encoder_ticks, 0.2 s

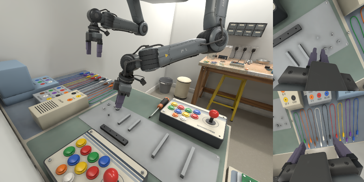R joints -31 -6 8 137 8 -95 -19, 275 -290 223, 17 0 -99, 0 -100 0, 94. L joints 9 15 -40 85 -38 -60 37, 402 44 58, 20 -19 -96, -66 -75 1, 15. Torso joints 652. Base. Camera 753 401 400, -71 -52 -48, -60 80 4
1692,1978,2142,3601,2142,965,1836,94,2149,2219,1592,3015,1619,1362,2466,15,652,0,0,2048

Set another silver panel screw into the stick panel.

1693,1976,2142,3601,2142,965,1835,94,2218,2072,1599,2845,1674,1245,2526,15,652,0,0,2048
